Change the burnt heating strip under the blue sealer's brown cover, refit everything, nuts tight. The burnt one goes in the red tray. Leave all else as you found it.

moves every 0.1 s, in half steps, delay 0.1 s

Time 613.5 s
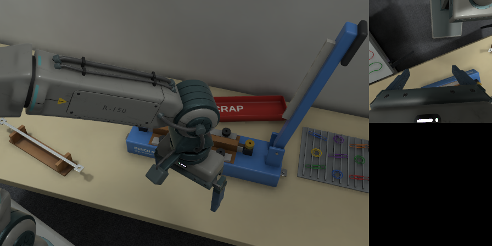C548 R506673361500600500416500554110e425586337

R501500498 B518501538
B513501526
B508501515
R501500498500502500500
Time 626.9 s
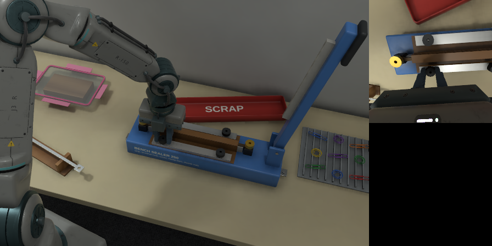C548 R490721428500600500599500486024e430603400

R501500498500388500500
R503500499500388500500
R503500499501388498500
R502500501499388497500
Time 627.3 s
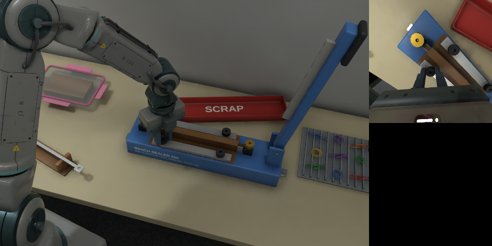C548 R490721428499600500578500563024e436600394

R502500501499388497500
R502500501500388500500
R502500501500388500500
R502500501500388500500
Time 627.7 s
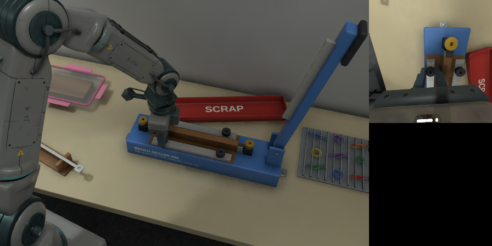C548 R490721428500600500506500600024e441599390

R502500501498388499500
R502500501499388497500
R502500501499388497500
R502500501498388499500
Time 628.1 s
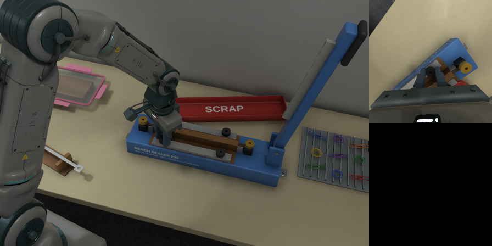C548 R490721428500600500431500572024e446598385

R502500501498388499500
R502500501498388499500
R502500501498388499500
R502500501499388497500
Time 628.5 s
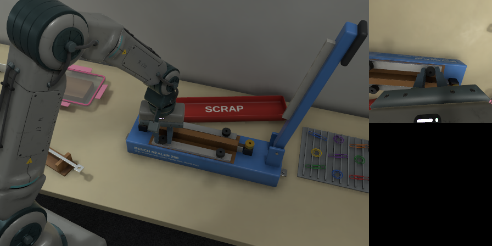C548 R490721428499600500400499498024e451598381

R502500501501388498500
R502500501500388500500
R500500500498388499500
R500500500498388499500
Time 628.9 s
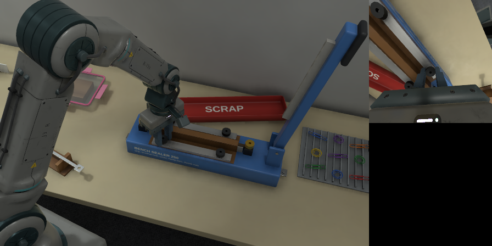C548 R490721428500600500433500425024e455598377

R500500500500388500500
R500500500500388500500
R500500500498388499500
R500500500498388499500
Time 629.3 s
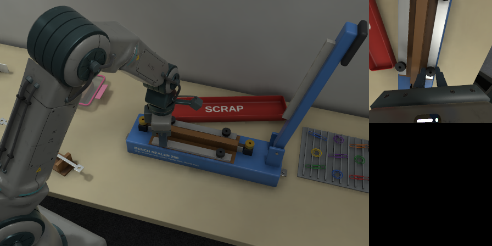C548 R490721428500600500499500400024e460599373

R500500500497388501500
R500502500497394501500
R500502500498432499500
hold
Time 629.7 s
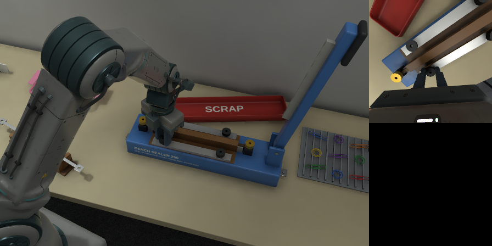C548 R490721428500600500579500438024e466600369

hold
hold
R500502500498500499510
R500502500498500499507
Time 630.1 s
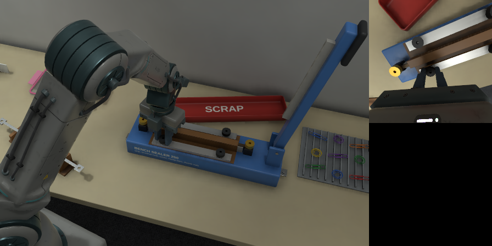C548 R490721428500600500585501447024e467601368

R500500500
hold
R500500500500526500500
R500500500502570501500
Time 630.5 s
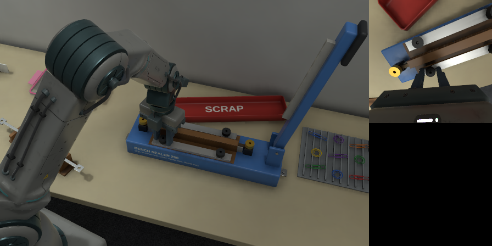C548 R490721428500600500585500448031e466601368

R500500500503600499500
R498498499501610498500
R500498500500612500500
R500500500502614501500
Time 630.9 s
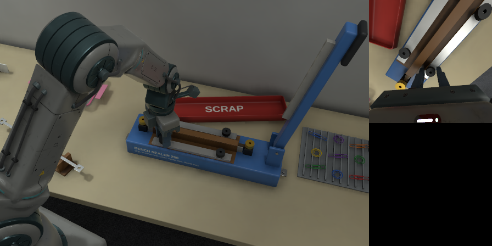C548 R490721428500600500538500407031e462599372

R500500500502612501500
R500500500500612500500
R500500500500612500500
R500500500500612500500
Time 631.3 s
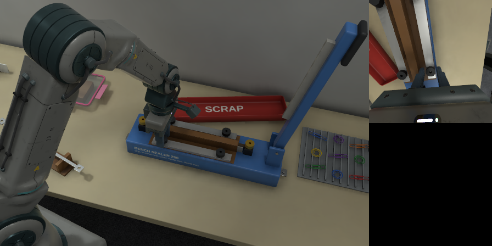C548 R490721428500600500457500410031e457598376

R500500500500612500500
R500500500500612500500
R500500500500612500500
R500500500503612499500
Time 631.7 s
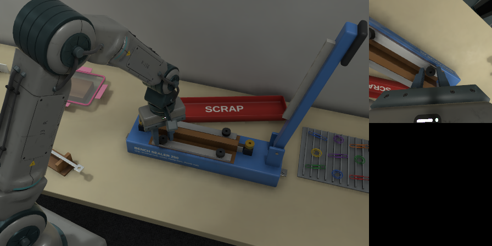C548 R490721428500600500404500470031e452598380

R500500500503612499500
R500500500500612500500
R500500500499612502500
R500500500502612501500
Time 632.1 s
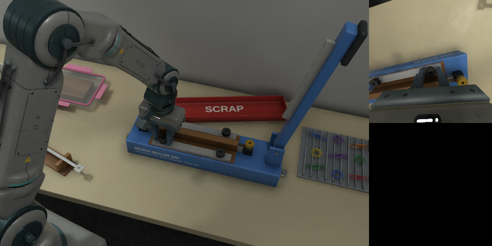C548 R490721428500600500409500541031e448598383

R500500500502612501500
R500500500500612500500
R500500500500612500500
R500500500502612501500
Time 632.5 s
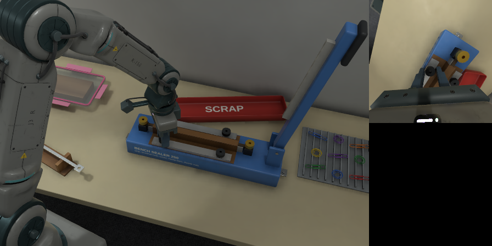C548 R490721428500600500478500598031e443598388

R500500500502612501500
R500500500500612500500
R500500500500610500500
R500500500500610500500
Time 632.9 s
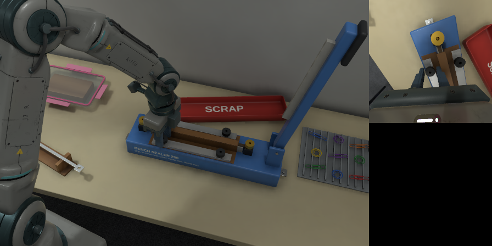C548 R490721428500600500557500582031e438599392

R500500500502612501500
R500500500502612501500
R500502500500612500500
R500502500500612500500
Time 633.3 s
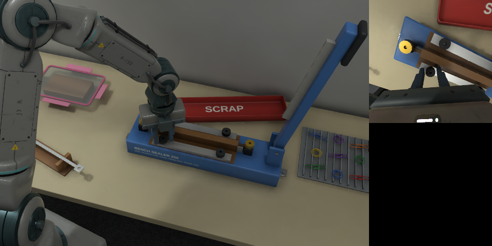C548 R490721428500600500599500514031e433601397

R500500500500612500500e464522534
R501500498500612500500
R500500500500588500500
R499500502500544500500
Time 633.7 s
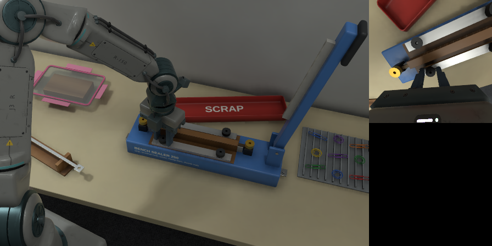C548 R490721428500600500584500445031e426606404

hold
hold
R501500498500498500469
hold
